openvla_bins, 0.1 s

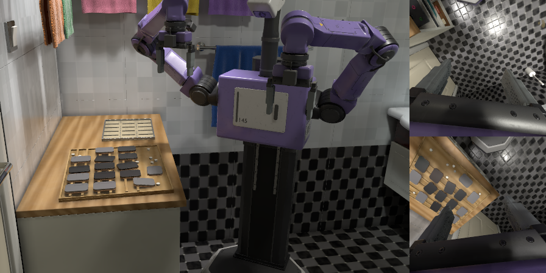R -95 -213 1303, -3 95 32, 92 15 -36, 94. L 222 -65 1065, -3 95 33, 92 15 -36, 94. Base. Camera 597, 3 -94 -33

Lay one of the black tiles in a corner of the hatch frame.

131 133 128 133 129 126 255 128 128 128 128 128 128 255 128 128 128
